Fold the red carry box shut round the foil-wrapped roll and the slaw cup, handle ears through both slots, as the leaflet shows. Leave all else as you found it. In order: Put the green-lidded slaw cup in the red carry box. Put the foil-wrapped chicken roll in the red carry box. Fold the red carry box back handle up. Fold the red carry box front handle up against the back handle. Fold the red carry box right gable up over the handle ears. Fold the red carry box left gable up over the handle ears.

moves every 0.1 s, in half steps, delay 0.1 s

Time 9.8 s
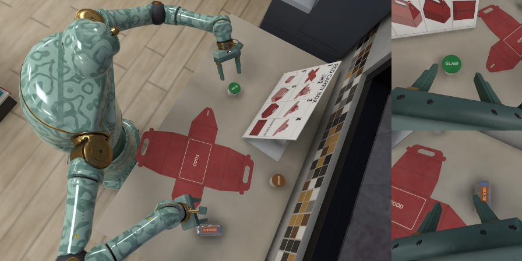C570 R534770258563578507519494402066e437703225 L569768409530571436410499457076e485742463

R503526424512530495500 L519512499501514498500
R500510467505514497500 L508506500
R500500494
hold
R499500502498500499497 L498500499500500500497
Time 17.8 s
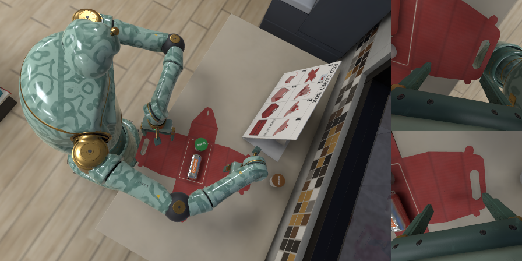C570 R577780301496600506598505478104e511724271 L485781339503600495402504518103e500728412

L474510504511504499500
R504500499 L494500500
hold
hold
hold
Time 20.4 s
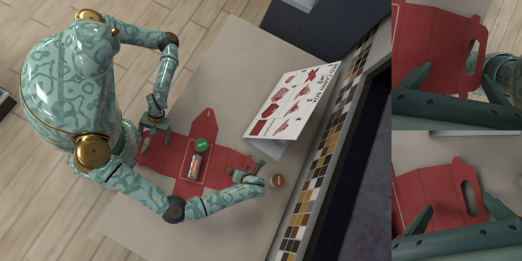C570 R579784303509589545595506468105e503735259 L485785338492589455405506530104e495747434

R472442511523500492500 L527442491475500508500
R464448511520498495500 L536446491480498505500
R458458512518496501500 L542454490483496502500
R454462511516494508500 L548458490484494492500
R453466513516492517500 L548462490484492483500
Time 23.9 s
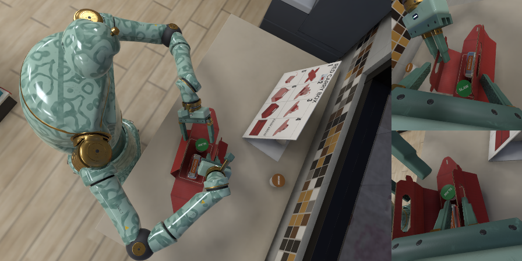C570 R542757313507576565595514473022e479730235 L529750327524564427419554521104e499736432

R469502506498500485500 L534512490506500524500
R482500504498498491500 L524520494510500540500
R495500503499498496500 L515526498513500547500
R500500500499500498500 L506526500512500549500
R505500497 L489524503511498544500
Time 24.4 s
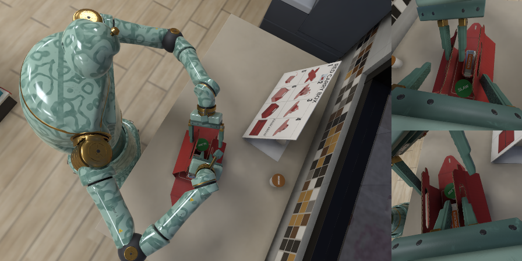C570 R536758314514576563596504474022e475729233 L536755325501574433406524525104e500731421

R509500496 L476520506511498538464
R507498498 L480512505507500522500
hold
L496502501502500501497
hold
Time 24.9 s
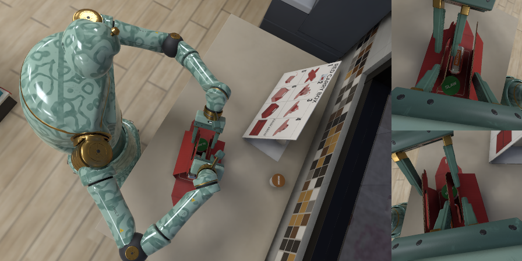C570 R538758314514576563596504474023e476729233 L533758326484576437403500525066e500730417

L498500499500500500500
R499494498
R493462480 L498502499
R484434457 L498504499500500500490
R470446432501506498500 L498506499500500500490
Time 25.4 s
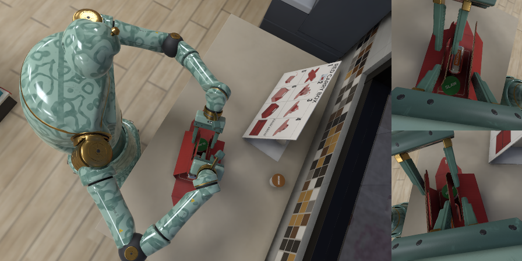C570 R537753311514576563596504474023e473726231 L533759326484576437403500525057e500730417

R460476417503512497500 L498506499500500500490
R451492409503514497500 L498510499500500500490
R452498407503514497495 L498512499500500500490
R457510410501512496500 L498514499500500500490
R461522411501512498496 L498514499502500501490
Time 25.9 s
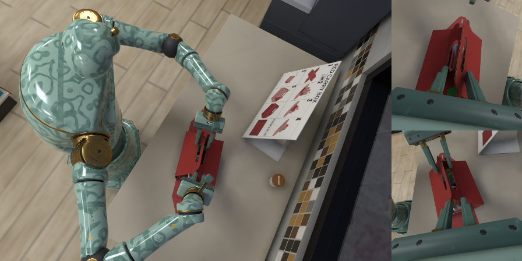C570 R526748288524574562593501463017e445708224 L533761326484576437403500525036e500732418

R463536412500510500500 L498512499502500501490
R465544412500508500496 L500510500500500500490
R468548415499508502500e455490505 L500508500500500500490
R470550418499510502500e466500504 L500502500501500498490
R472552426498510501500 L498500499501500498491
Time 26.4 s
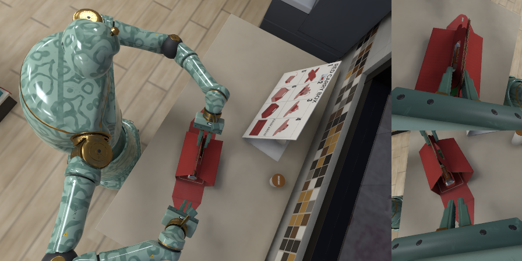C570 R517759265531574560589500454008e429702226 L533763326484576438403500525019e500733418

R474556433498508501500 L498500499500500500491
R479570445 L500502500500500500491
R483586454500502500503 L500502500500500500494
R489596472500500500503
R491592485498500501496
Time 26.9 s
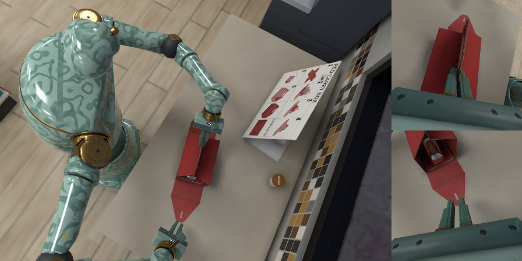C570 R511778249534574559586500450011e430706225 L533763326485576437403500524004e500733418

R495558495
R499520498
L498502499
hold
hold
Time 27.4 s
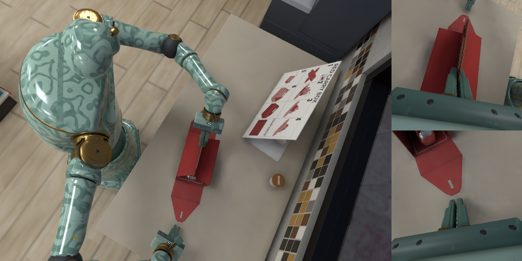C570 R511789248533574558586500450004e433708224 L533763326485576437403500524004e500733418

hold
L498502499500502500512
hold
hold
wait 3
L507512498
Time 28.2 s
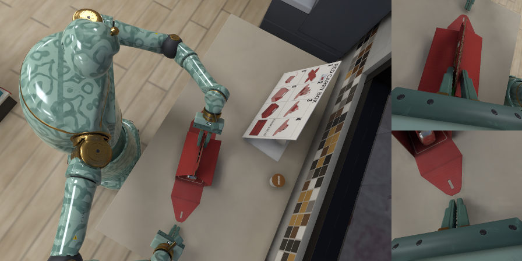C570 R511788248533574558586501450004e433708224 L533763326484576437403500525016e500733418

L512524495500500500493
L511530497
L509528498
L504518499
hold
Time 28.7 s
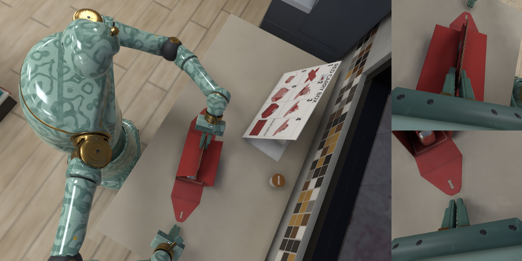C570 R511788248533574558586501450004e433708224 L536768325484576437403500525009e499735415

L500504500
hold
hold
hold
L498502499502500501495
L498502499502500501495
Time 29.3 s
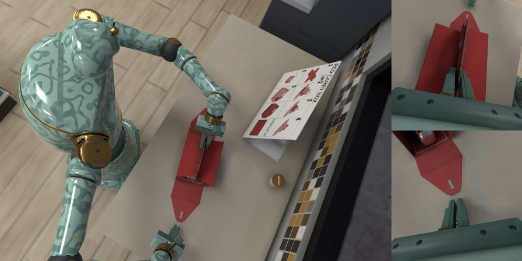C570 R511788248533574558586501450004e433708224 L536768325484576437403500525009e499734415

hold
hold
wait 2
L498504499500500500490
hold
L494492500e499506502
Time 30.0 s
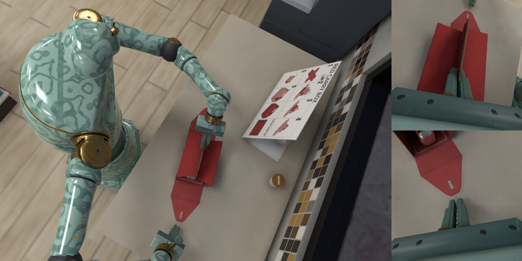C570 R511788248533574558586501450004e433708224 L536769325484576437403500525003e499735415

L487476503
L480462505
L476456506
L478458507
L484466504
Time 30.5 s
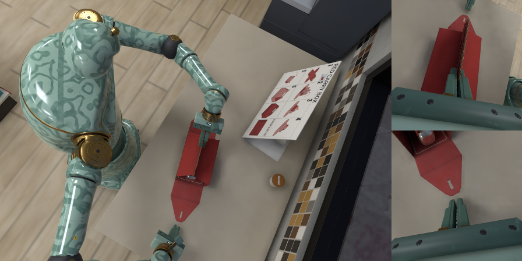C570 R511788248533574558586501450004e433708224 L532761326484576437403500524003e500732419

L494480500
L500498500
L504512499
L511518499
L511518497500500500537
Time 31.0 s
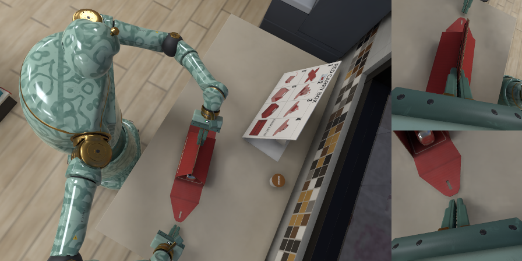C570 R511788248533574558586501450004e433708224 L531759326484576438403500525003e500732418

L506514500
L502508501
hold
hold
hold
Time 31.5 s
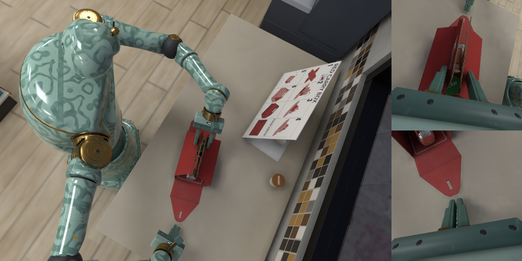C570 R511788248533574558586501450004e433708224 L533762326484576438403500525040e500733418

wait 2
L501506498500500500490
L502514499500500500490
L502514499500500500490
L502512501501500498481
L500510500
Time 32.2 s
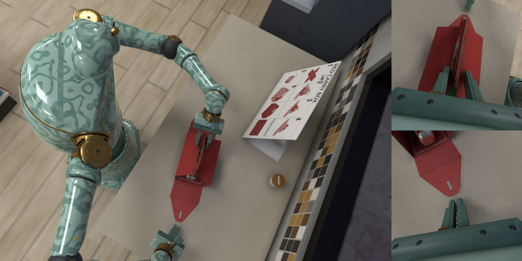C570 R511788248533574558586501450004e433708224 L533764325484576437403500525013e500734417

hold
L498504499
L500502500500500500488
L500502500
hold
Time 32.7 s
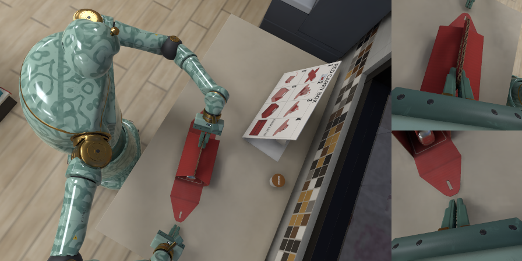C570 R511788248533574558586501450004e433708224 L533765325484576438403500525005e500734417

hold
L498500501
L493492502
L491484504
L493486502500500500500
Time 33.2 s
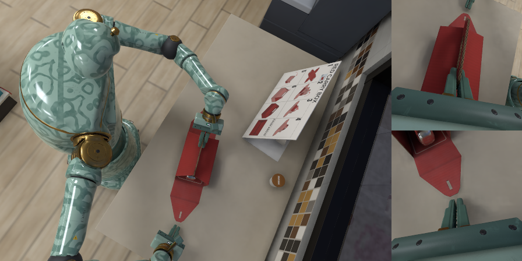C570 R511789248533574558586501450004e433708224 L532764326484576437403501525004e500734418

L496494501
hold
hold
R499496498 L498462499498500501500
R498494493 L499424498493500502500
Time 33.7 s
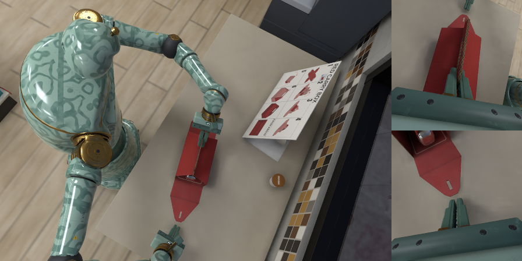C570 R511788248533574558586501450004e433708224 L532760326484576437403500525004e500732418

R498492493 L499408498491500502500
R498492493 L498414499491500502500
L500448500494500500500
L500480500
hold
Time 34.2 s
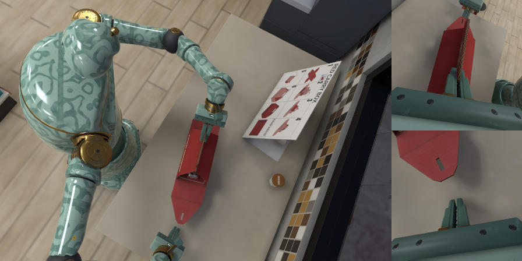C570 R511787246533574558586501450004e433707224 L532744325483573434403500525003e501724418

hold
R508498517 L498506499
R518496536 L498512499
R518496550 L499510502498500501500
R515492552501500498500 L499504502
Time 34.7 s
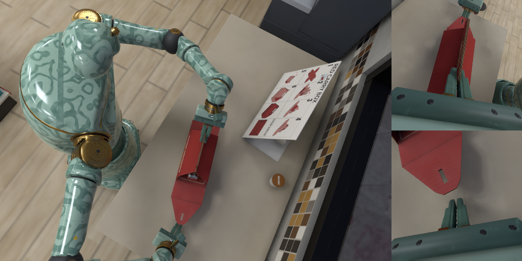C570 R514787253533575558586501450004e435708224 L532746325483572433403500525003e501726419

R510472540 L498512501
R506450524 L498528501
R505444522 L498540501501500498500
R508444531e489492501 L499544502502500499500e497528497
R513438545499494496500 L499544502506502500500
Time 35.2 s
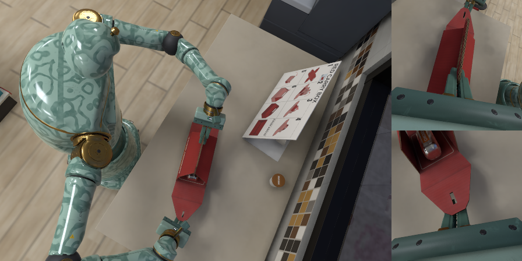C570 R516775261533574558586500450004e432705225 L532754326483573434403500525003e500731419

R518432558498486491508 L498542501507502498500
R520436567498484491500 L498530501507500498500
R521446572498484491511 L499518502
R522458574498484491500
R522468576498486491500 L499504502
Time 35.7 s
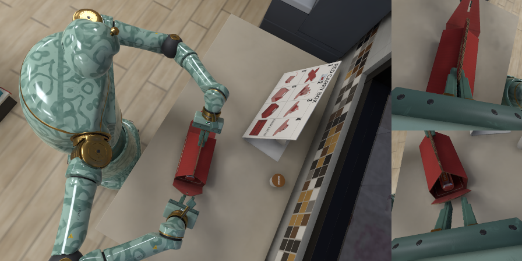C570 R521760279531574560592492462021e437705224 L532761326484576437403500525003e500733418

R520482567500492494500
R513492553
R507498529
R502498509
hold
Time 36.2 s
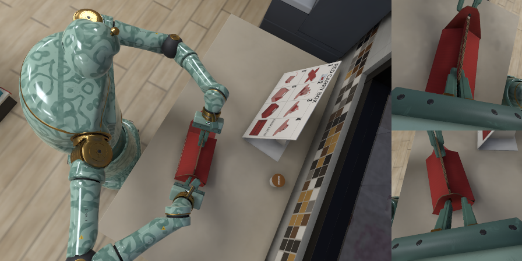C570 R525758290530573561593490466021e444709224 L532762326484576437403500525003e500733418

hold
R489500503 L496500501
R480500505 L494502500
R484498506
hold
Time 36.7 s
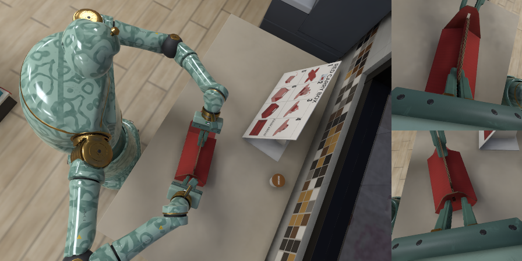C570 R522758291531573561593490466021e442707224 L531762326484576437403500525003e500733419

R500500500
hold
hold
hold
L498500501
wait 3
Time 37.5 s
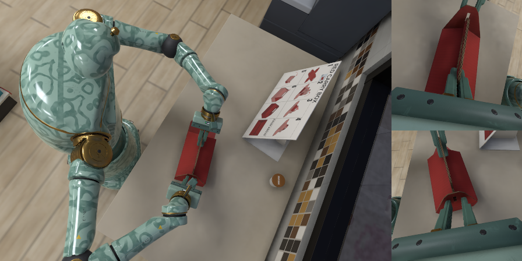C570 R522758291530573561593490466021e442707224 L531762326484576437403500525003e500733419

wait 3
R501498511
R503498519
R503498519
R502500515
R502500509 L498498499
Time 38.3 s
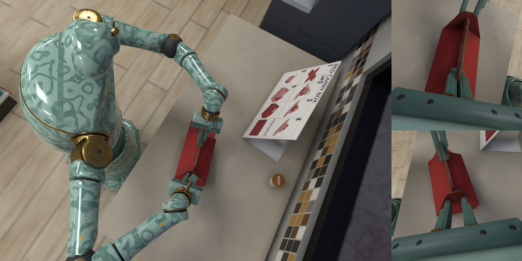C570 R523758294530573561593490466021e445709224 L531762326484576437403500525003e500733419

hold
hold
L498500499
R499498504
R501498513
R503498519
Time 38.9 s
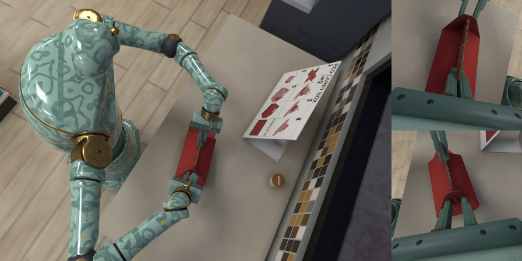C570 R523758295530573561593490466021e446710224 L531762326484576437403500525003e500733419

R504498516
hold
hold
hold
R499468498499492512505 L498500493500500500513
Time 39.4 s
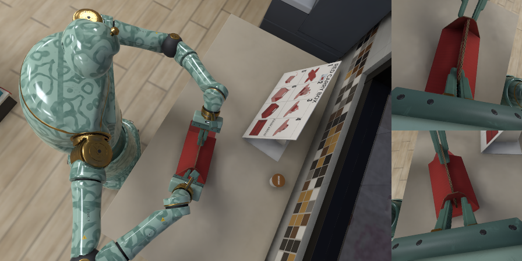C570 R524758297530573561593490466021e447710224 L531762327484576438403500525003e500733419

R497434495498484522500 L497498495500500500526
R505436522500488516500 L502490507
R514462555500494508500 L506476518
R518496567 L512454534
R515524560 L518440550500498500497
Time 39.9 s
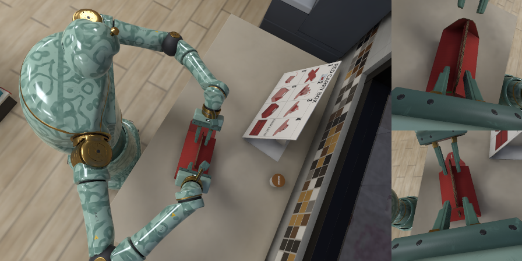C570 R526747305516577562597501474026e462719227 L532757330484576438403500525029e500730422

R509544546 L520448565500496500500
R504550532501500498493 L521466578498492499493
R502532517 L522492590498488499500
R501510504500500500482 L522510597498486501494
L522522597498486501500e479528571
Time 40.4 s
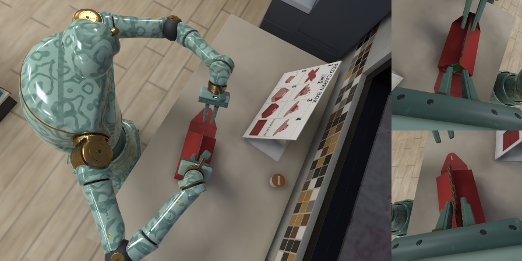C570 R528756312516577562597500474004e467724229 L539750352490575435401501516013e499728440

L521528592498486501496
L520536588498486501500
L521546584498488499500
L519562577500488500500
L515574570500490500500
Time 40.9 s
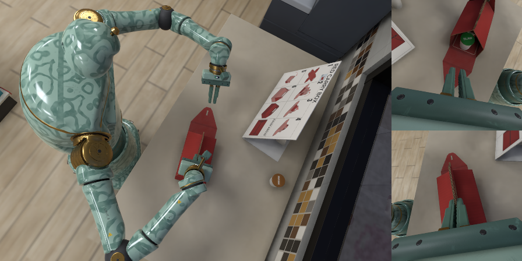C570 R528756312516577562597500474003e467724229 L545762375498574433400500504009e491737456

L512582559500492500500
L511588546502494501503
L506596531502496501503
L502596517500498500495
L500560506
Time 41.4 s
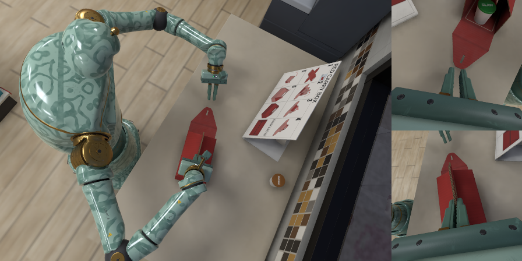C570 R528756312516577562597500474003e467724229 L547787386501574433400500499004e484748460

L499520502
hold
hold
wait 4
L498496499
hold
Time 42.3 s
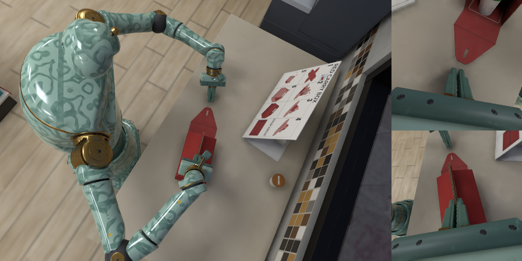C570 R528756312516577562597500474003e467724229 L547789387501574433400500499004e484749460

hold
hold
R498474501502500499500 L498498499
R499448502507500498500 L498496499
R499438502507500498500 L498494501
R500444500507500498500 L498494501
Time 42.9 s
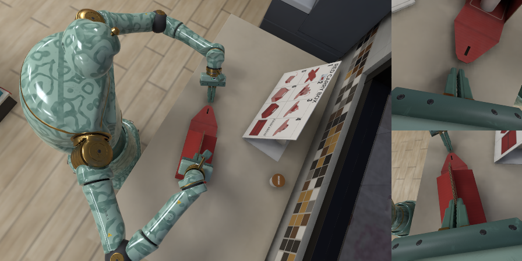C570 R528750312517575564597500474003e467723229 L547789387501574433400500499004e484748460

R500464500
hold
hold
hold
hold
R498500499 L492498481
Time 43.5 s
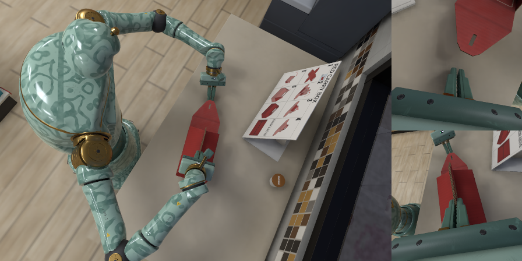C570 R528744312517574566597500474003e467722229 L547788387501574433400500499004e484748460

R498504499 L489496462
L486496449
R500502500 L485492448
R499508502 L487474462
R498518501 L492452475
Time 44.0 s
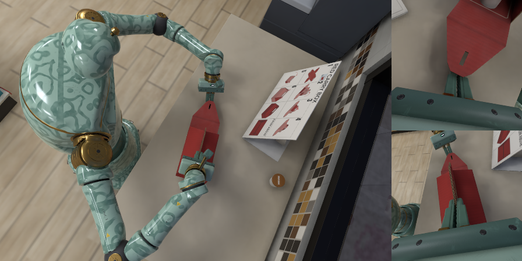C570 R528745312517574565597500474003e467723229 L544787376501574433400500499004e486749456

R498528501500500500500 L493442478
R496534499 L492444469500502500500
R496534499496500501500 L489438456499508496500
R497530497493500502500 L486434445498514491508e523478469
R498522499 L484436436498516491500
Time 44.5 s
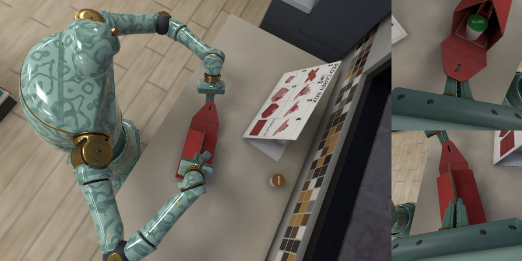C570 R528754312517575564597500474003e466724228 L542771367500574433400502503004e491742452

R500514500498500501500 L482444427498516491514
L481458423498514491500
R498500499 L480470425498512491500
L484482436500508494500
L486492449
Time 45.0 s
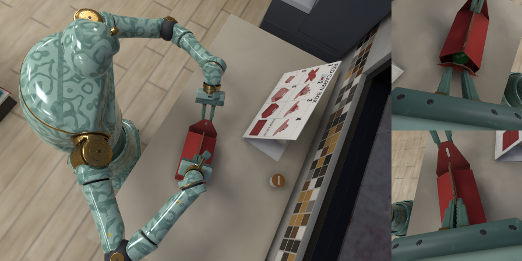C570 R528756312517576562597500474003e467724229 L537760347497574432402510516020e497737439

L491498471
hold
hold
hold
hold
hold
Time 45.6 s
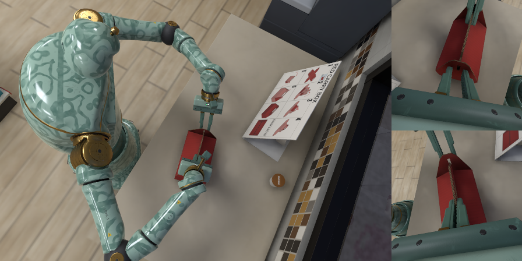C570 R527756312517576562596500474003e467724229 L536759342497574432402511516020e497737437

L499500502
hold
L498500499
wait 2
L496500491
L492500483
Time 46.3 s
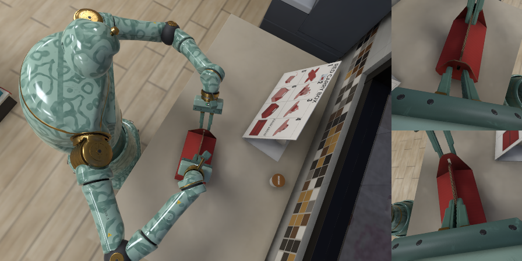C570 R527756312517576562597500474003e467724229 L536760342497573432402511516020e497737436

L492498481
L493498486
L496498491
hold
hold
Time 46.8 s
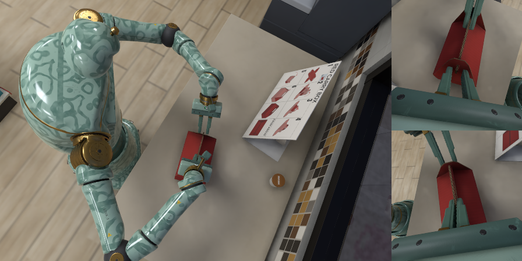C570 R527756312517576562597500474003e467724229 L534759338497574432402511516020e498737434

hold
L497500489
L495500480
L494498484
hold
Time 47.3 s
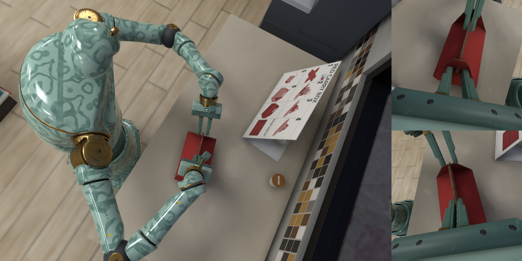C570 R527756312516576563597501474003e466724228 L534759337497574432402511516020e498737433

hold
hold
R500500506500500500515 L497474512498500499514
R501500504500500500531 L495446534498500499532
R499492498 L487432548
R495478488 L475432549499500502528
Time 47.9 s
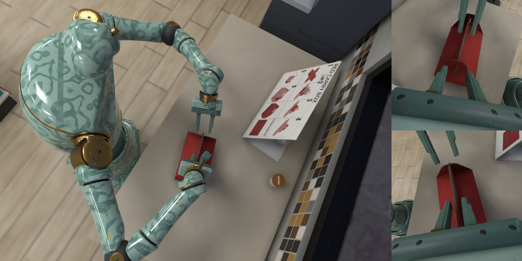C570 R528756312516576562597501474034e466724228 L533752341497573432402511516052e498732438

R487456470 L459434545e493480544
R477438453500500500523 L454440540
R458434446 L469464525
R440442443500500500523e412444481 L487488509
R431448441e401442491
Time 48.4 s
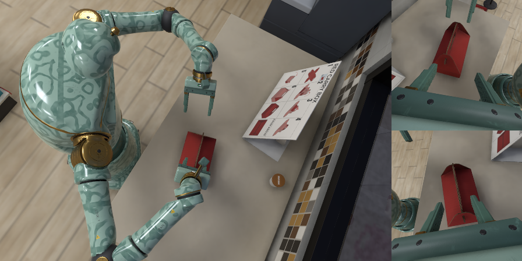C570 R521743302517576562597500474072e452713224 L525738351497573432402511516079e497728447

R432454445e400452497
R455472468
R482490491
R498500499
hold
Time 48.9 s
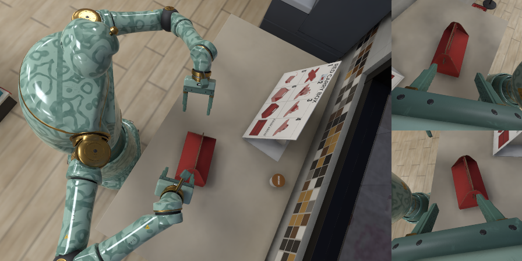C570 R509735293517576563597500474080e438706224 L525738351496573432402510516079e496728447

hold
hold
hold
hold
L498498499
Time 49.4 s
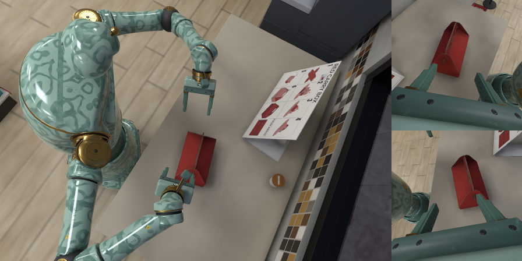C570 R509735293517576563597501474080e438706224 L525738351496573432402510516079e496728447

hold
hold
hold
hold
hold
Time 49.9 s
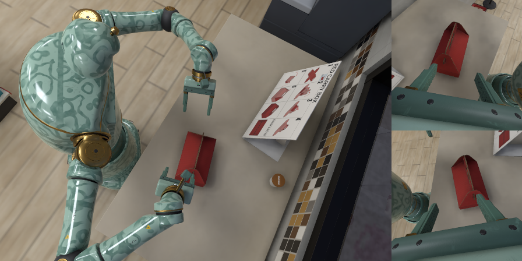C570 R509735293516576563597501474080e438706224 L525738351496573432402510516079e497728446

done
